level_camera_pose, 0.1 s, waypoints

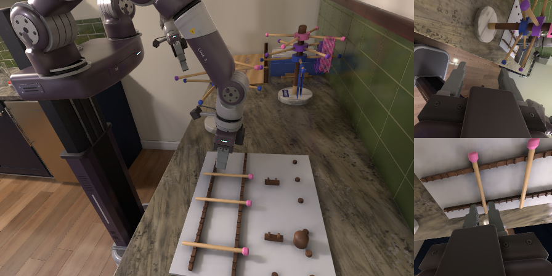R -5 431 504, -19 98 4, -21 1 -98, 23. L -137 304 1034, 28 64 -71, 3 -75 -66, 66. Base. Camera 508, -6 57 82, 99 11 0
R499608376481598504479501402023 L466576508528564429503425434066 B500500500

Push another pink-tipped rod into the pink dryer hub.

R499618376482598504479500402023
